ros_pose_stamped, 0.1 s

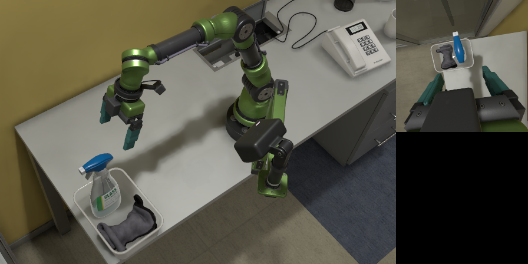R 363 336 338, 21 23 -95, 73 -68 0, 94. Camera 119 1077 1404, 3 -59 -81, -99 -13 6
pose: {position: {x: 0.3625, y: 0.3362, z: 0.3381}, orientation: {x: -0.905, y: -0.395, z: -0.143, w: 0.064}}
gripper: {position: 0.0939}

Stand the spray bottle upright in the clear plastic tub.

finished: true
